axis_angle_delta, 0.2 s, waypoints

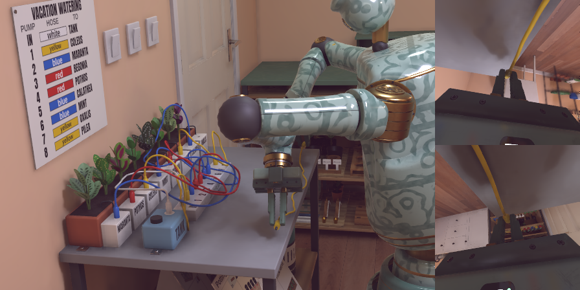R 369 -355 43, -2 -64 -77, 100 -1 -1, 12. L 349 255 44, -8 64 -76, -100 -6 5, 12. Base. Camera 106 1557 632, 26 -92 -29, -96 -26 -6

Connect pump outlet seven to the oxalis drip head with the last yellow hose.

right position: 2.8 0.3 3.2; rotation: 0.50 -0.60 -0.63 10.4; gripper: 0.0
left position: 2.0 -3.6 3.1; rotation: -0.76 -0.47 0.45 8.8; gripper: 0.0
base: 0.0 0.0 0.0
